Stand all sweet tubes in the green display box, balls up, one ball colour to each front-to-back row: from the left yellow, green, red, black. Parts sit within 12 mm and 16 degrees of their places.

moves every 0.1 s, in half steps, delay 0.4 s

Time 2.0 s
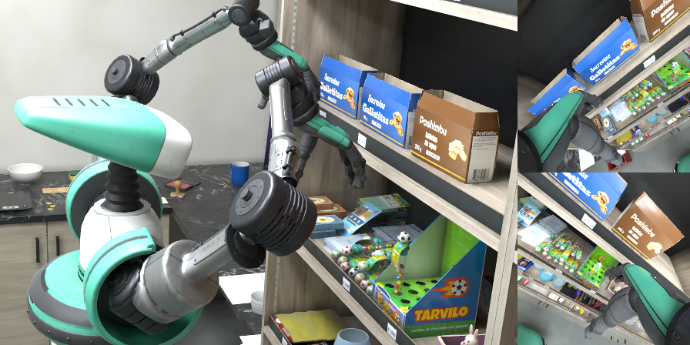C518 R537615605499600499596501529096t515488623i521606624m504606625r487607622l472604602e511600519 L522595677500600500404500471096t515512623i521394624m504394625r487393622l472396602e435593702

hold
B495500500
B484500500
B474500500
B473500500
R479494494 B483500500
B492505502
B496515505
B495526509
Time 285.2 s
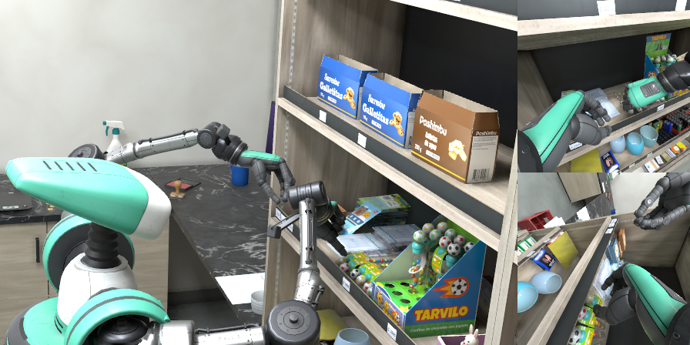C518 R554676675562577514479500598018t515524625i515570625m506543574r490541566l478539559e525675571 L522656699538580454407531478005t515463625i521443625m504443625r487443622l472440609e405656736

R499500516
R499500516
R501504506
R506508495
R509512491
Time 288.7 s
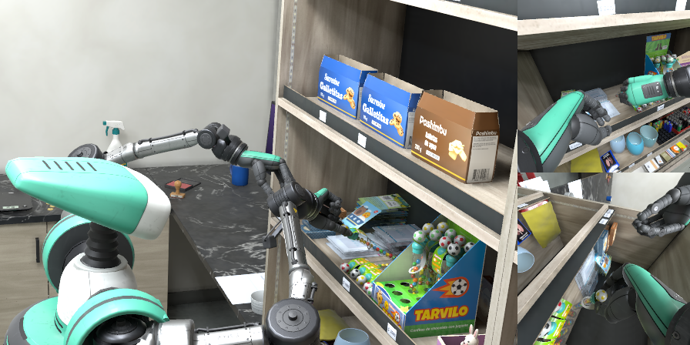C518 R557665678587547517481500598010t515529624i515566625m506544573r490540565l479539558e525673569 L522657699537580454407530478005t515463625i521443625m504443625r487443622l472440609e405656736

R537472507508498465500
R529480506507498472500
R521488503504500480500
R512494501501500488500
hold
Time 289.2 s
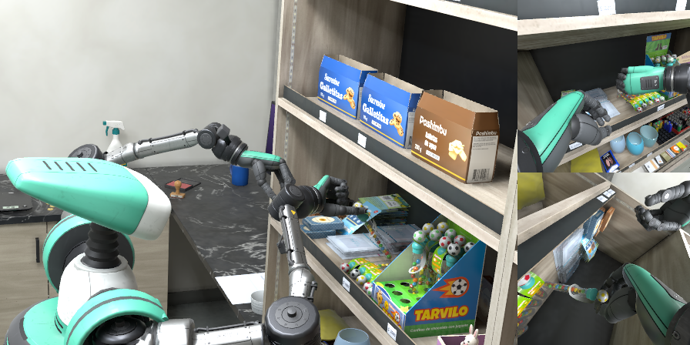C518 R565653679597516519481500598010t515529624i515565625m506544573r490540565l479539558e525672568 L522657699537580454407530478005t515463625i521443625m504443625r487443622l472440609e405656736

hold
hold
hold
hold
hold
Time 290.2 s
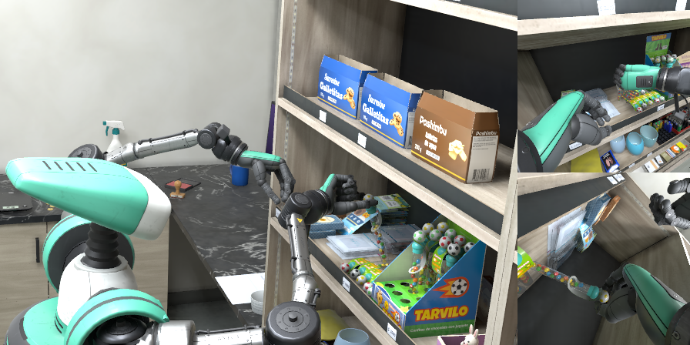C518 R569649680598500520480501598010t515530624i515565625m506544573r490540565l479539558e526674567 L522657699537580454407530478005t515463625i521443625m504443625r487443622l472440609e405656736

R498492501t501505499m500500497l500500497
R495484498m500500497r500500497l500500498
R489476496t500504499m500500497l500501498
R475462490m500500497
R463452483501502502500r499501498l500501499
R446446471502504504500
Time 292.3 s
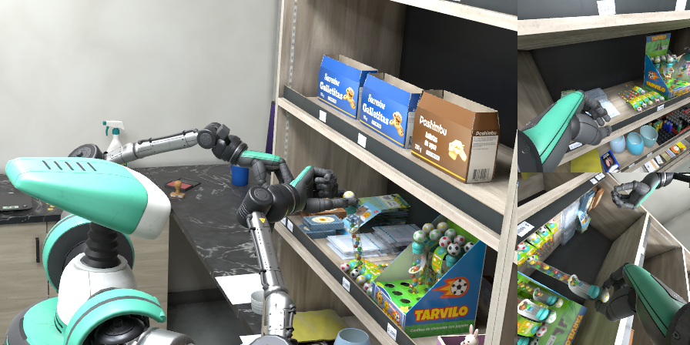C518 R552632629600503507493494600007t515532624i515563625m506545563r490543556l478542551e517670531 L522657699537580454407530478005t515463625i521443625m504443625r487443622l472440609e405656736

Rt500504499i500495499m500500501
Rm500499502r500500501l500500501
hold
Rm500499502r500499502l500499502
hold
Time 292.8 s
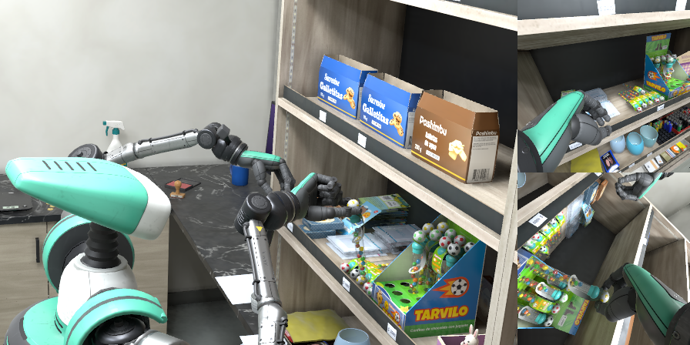C518 R553632621600503502498492600008t515531624i516563625m506545563r490543556l478542551e513672523 L522657699537580454407530478005t515463625i521443625m504443625r487443622l472440609e405656736

hold
hold
hold
R497506499500500491500
R496512502502500481500t501504499i501495499m500500501
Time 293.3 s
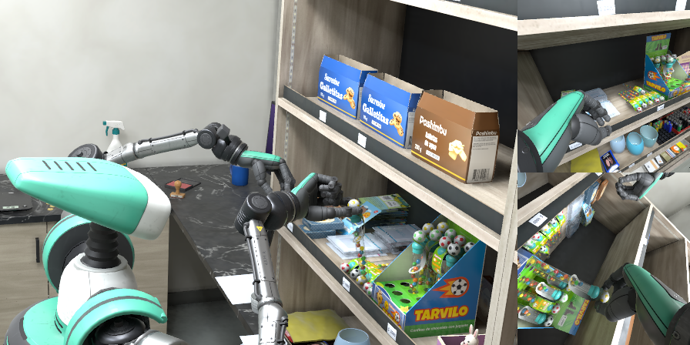C518 R553632621600503502498492600008t515531624i515564626m506544565r490542558l478541553e513672524 L522657699537580454407530478005t515463625i521443625m504443625r487443622l472440609e405656736

R506516504502498477500i501496499m500500502r500500501
R522514509502498477500l501500501
R543510515t500503499m500500502
R558506519r500500501e510508511
R558502519499500498500
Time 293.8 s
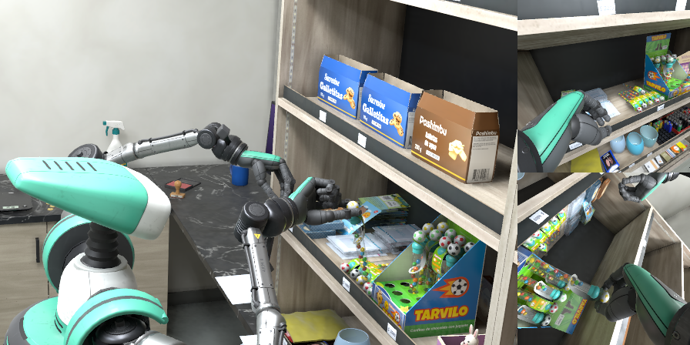C518 R553633621600495502497492600008t515531624i515564626m506544565r490542559l478541553e512674522 L522657699537580454407530478005t515463625i521443625m504443625r487443622l472440609e405656736

R546500513
R526500507
R510498502
hold
hold
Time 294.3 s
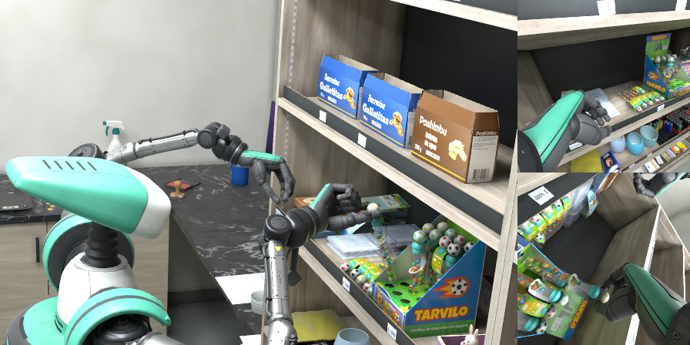C518 R565635625599487503496492600008t515531624i516564625m506543568r490542560l479541554e514677523 L523657699537580454407530478005t515463625i521443625m504443625r487443622l472440609e405656736

hold
hold
hold
hold
hold
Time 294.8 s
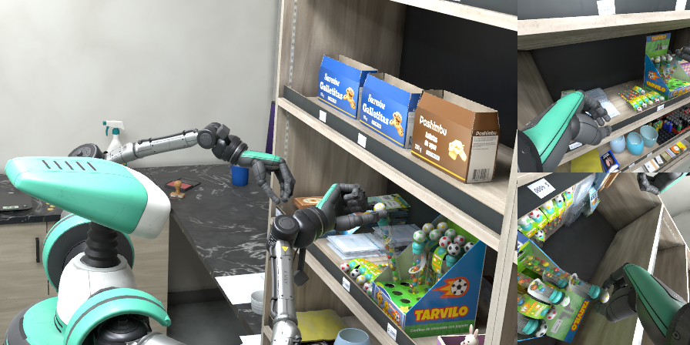C518 R567635626599487503496492600008t515531624i516564625m506543568r490542560l479541554e515678525 L522657699537580454407530478005t515463625i521443625m504443625r487443622l472440609e405656736

hold
hold
R504502500
R507504501
R507506501
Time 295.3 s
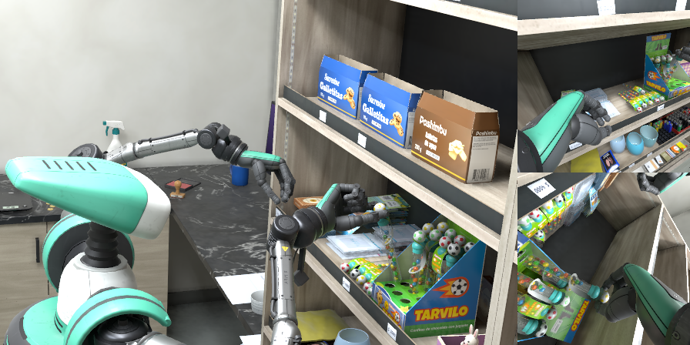C518 R567635626599487503496492600008t515531624i516564625m506543568r490542560l479541554e515678525 L522657699537580454407530478005t515463625i521443625m504443625r487443622l472440609e405656736

R504508500
R503510501
R500512500
R500512500
R499512498
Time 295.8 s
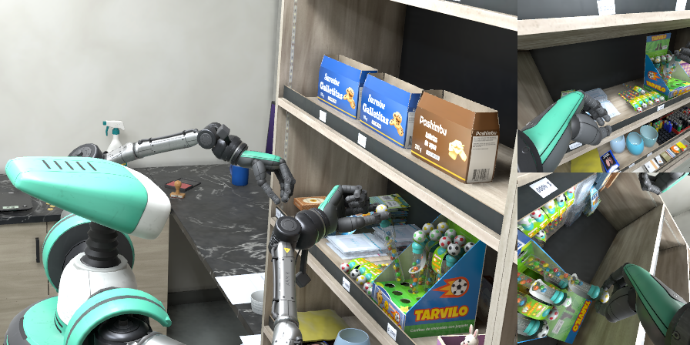C518 R568636626599487503496491600008t515531624i516564625m506543568r490542560l479541554e515678525 L522657699537580454407530478005t515463625i521443625m504443625r487443622l472440609e405656736

R497514499
R497514499
R498510501
hold
hold
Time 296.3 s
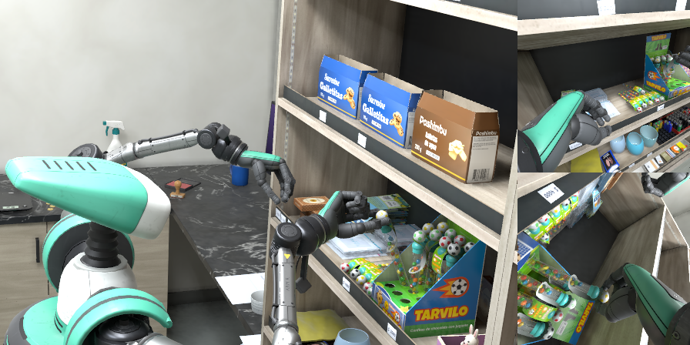C518 R568639626599487503496491600008t515531624i516564625m506543568r490542560l479541554e514680524 L522657699537580454407530478005t515463625i521443625m504443625r487443622l472440609e405656736

hold
hold
hold
R508496503501504506500
R516492506502510513500
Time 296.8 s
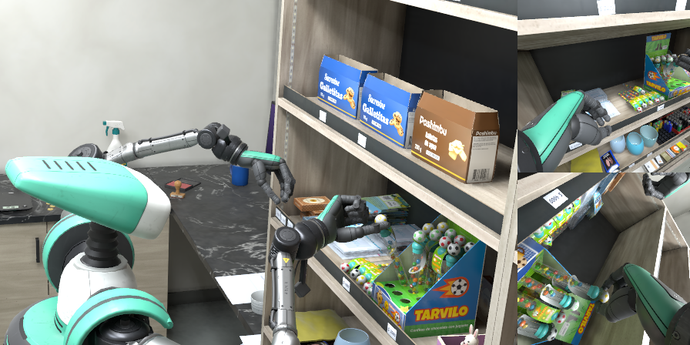C518 R568641626599487503496491600008t515531624i516564625m506543568r490542560l479541554e514681523 L522657699537580454407530478005t515463625i521443625m504443625r487443622l472440609e405656736

R525490510501516520500
R530490512501522524500
R533490513500522527500
R533494513500522527500
R532504511498518523500
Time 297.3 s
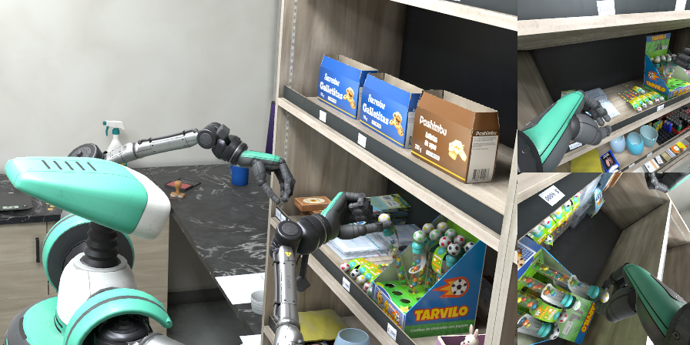C518 R570640626600492498501491600008t515531624i516564625m506543568r490542560l479541554e515680526 L522656699537580454407530478005t515463625i521443625m504443625r487443622l472440609e405656736

R529516508497514521500
R523524507495508518500
R520528504496504515500e503494510
R512524503496500511500
R509516500499500507500t500503500i500497499
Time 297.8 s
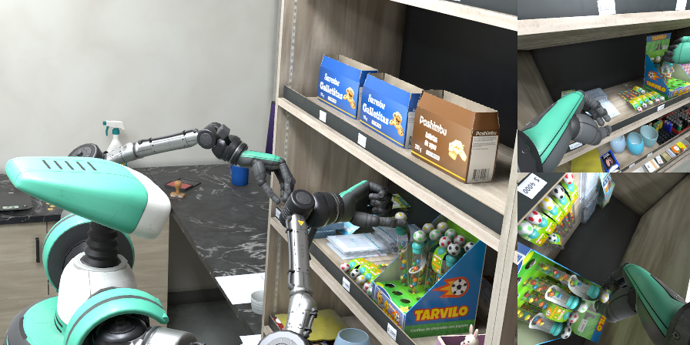C518 R579641629597514481520495598008t515531624i516564625m506543568r490542560l479541554e521673540 L522657699537580454407530478005t515463625i521443625m504443625r487443622l472440609e405656736

Rt500501500i500499500
Rt500499500i500501500
Ri500502500
R500498500t500498500i500502500
Rt500497500i500503500
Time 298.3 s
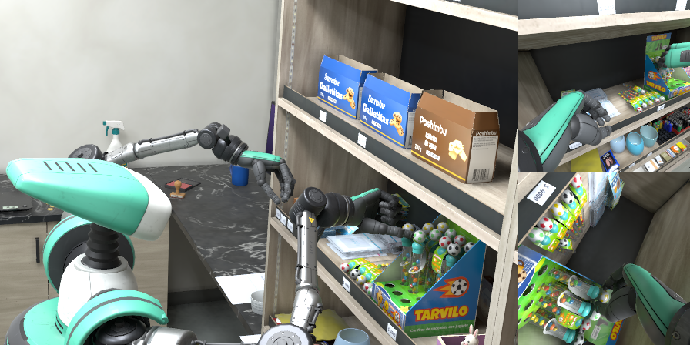C518 R583647630595523477523500597008t515531624i515564625m506543568r490542560l479541554e522672543 L522657699537580454407530478005t515463625i521443625m504443625r487443622l472440609e405657736

Rt500497500m500500502r500500502l500500502
Rt500497500m500499503r500498503l500498503
Rm500500505r500499505l500499504
R500496500m500500504r500499503l500499503
R500494500i499500500r500500502
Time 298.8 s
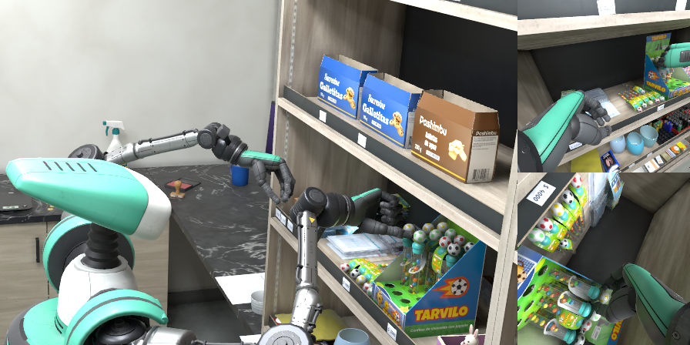C518 R583647630595524478523500597012t515528624i516567626m506544568r490542560l479541554e522672543 L522657699537580454407530478005t515463625i521443625m504443625r487443622l472440609e405657736

Rm500500502r500500501
Rr500500501
hold
Rl500500501
hold
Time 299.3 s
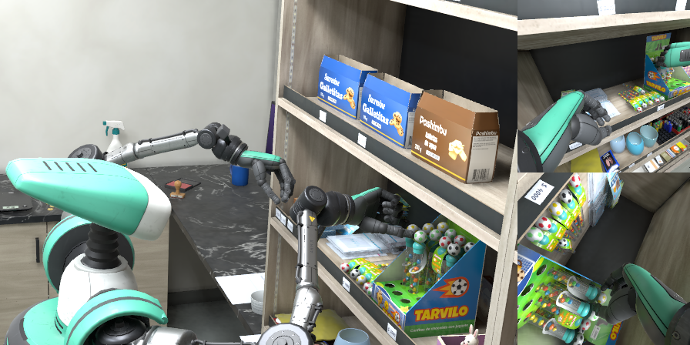C518 R583646630595524478523499597015t515526624i515568626m506543573r490540565l478539559e522672544 L522657699537580454407530478005t515463625i521443625m504443625r487443622l472440609e405657736

R496498500
R487496502
R476492505
R467488509500498500500
R461482510500492500500t500498500i500501500
R461478510500482500500
R465474510498474501500i500501500
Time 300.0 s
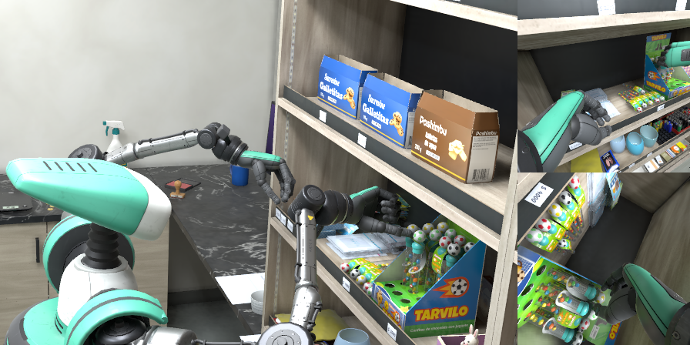C518 R581646630595524478523499597015t515526624i515568626m507543574r490540566l478539560e522672544 L522657699537580454407530478005t515463625i521443625m504443625r487443622l472440609e405657736

R468474511498466501500
R468478517500464504500
R467492529499464512500
R467502538497466517500
R465510546498468519500
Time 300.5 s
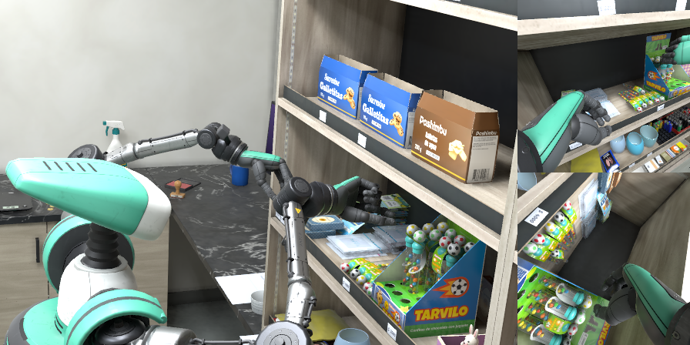C518 R572641633597524491510500600017t514524624i515569626m507543574r490540566l478539560e522670543 L522657699537580454407530478005t515463625i521443625m504443625r487443622l472440609e405657736

R465518548497472521500
R470530548495480527500
R472540547495490531500e508494534
R474548548494498534500
R476554547491504536500
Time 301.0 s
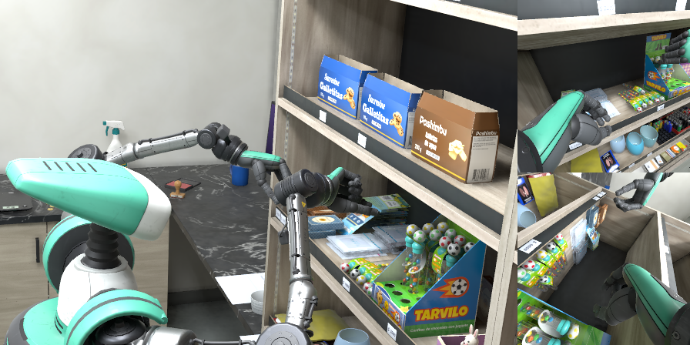C518 R563640643592535519480500598017t514524624i515570626m507543574r490540566l478539560e522671543 L522657699537580454407530478005t515463625i521443625m504443625r487443622l472440609e405657736

R477558549491506536500
R479558548491506536500
R480558545492506535500
R487558537492506530500
R500558527496504520500
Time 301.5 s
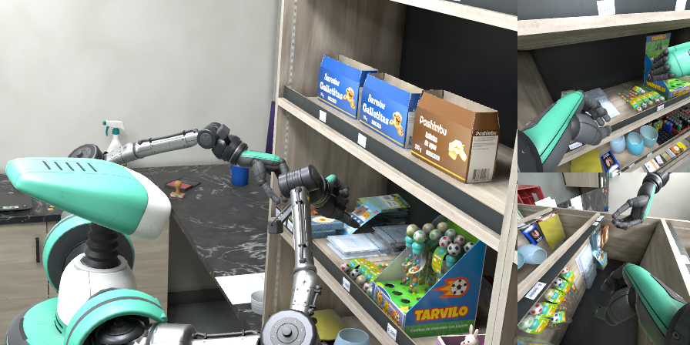C518 R556653655577560520475500597017t514524624i515570626m507543574r490540566l478539560e524670553 L522657699537580454407530478005t515463625i521443625m504443625r487443622l472440609e405656736

R509552514498502510500
R512540506
R508524503
hold
R500502500
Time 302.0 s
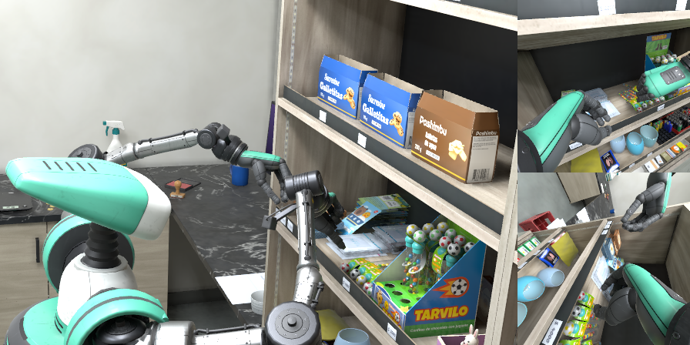C518 R552669664561578513479500598017t514524624i515570626m507543574r490540566l478539560e525672563 L522657699537580454407530478005t515463625i521443625m504443625r487443622l472440609e405656736

hold
hold
R504508503498494505500
R508516507498490510500
R512526510498490510500
R510530511497492508500
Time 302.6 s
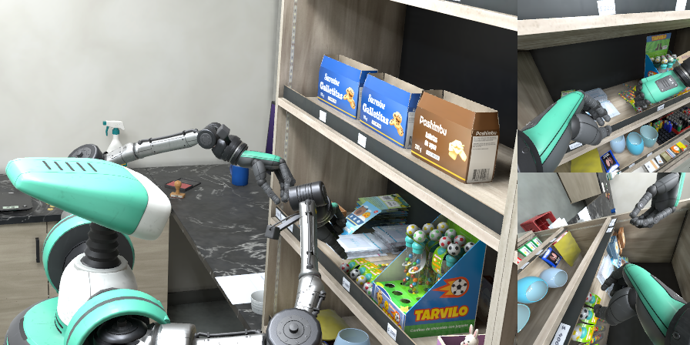C518 R553673665561579513479500598017t514524624i515570626m507543574r490540566l478539560e526675563 L522657699537580454407530478005t515463625i521443625m504443625r487443622l472440609e405656736

R505526506498494505500e500508500
R502518504
R502508508
R501506515
R503504512
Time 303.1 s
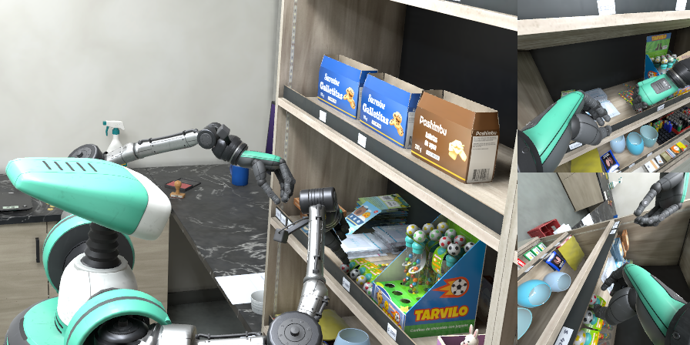C518 R555678667555582515473500596017t514524624i515570626m507543574r490540566l478539560e526677565 L522657699537580454407530478005t515463625i521443625m504443625r487443622l472440609e405656736

R507508501
R510512493
R508514494
R505508496
R502504499
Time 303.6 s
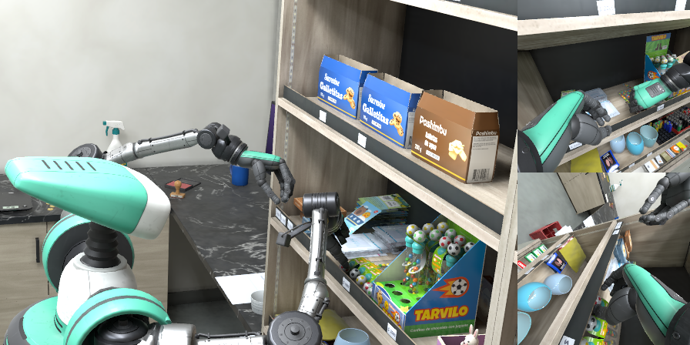C518 R555681669554583516472500596017t514524624i515570626m507543574r490540566l478539560e526678566 L522657699537580454407530478005t515463625i521443625m504443625r487443622l472440609e405656736

R500500500
Rt500503500i500496500
Rt500505500i500494500
Ri500494500
Rt500504500i500494500
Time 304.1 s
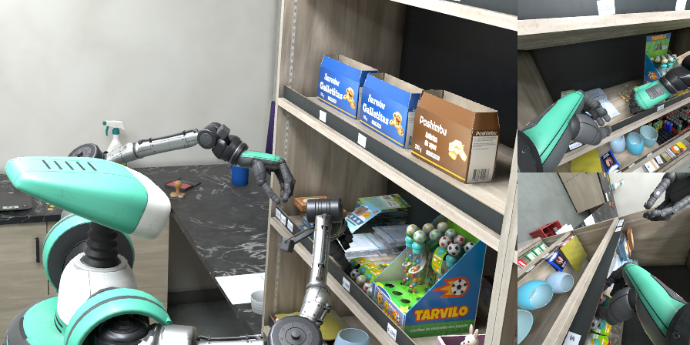C518 R557683668554583516472500596017t514524624i515570626m507543574r490540566l478539560e526679565 L522657699537580454407530478005t515463625i521443625m504443625r487443622l472440609e405656736

Rt501500500i500497499
Rt501501500m500500499l501500499
Rr500500499
hold
Rm500500499l500500499
